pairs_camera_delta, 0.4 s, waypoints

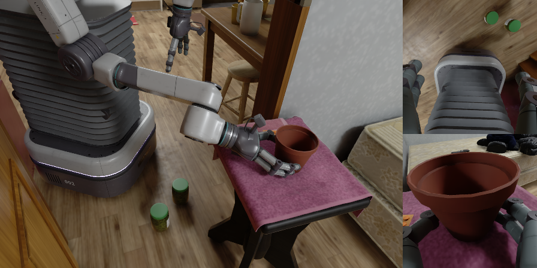R 213 55 652, 93 32 15, -9 64 -77, 66, tips 0 -44 145, 12 40 147, -12 37 146. L -87 -262 925, -17 73 66, -27 61 -74, 126, tips 0 75 145, 12 -74 147, -12 -74 147. Camera 1012, 5 -76 -64

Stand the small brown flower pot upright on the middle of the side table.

R: position x=+0 y=+1 z=+1 rotation rx=+0.5 ry=-0.2 rz=+0.2 grip=+5 thumb thumb_x=+0 thumb_y=-3 thumb_z=+0 index index_x=+0 index_y=+3 index_z=+0 middle middle_x=+0 middle_y=+2 middle_z=+0 | L: position x=+1 y=+0 z=+0
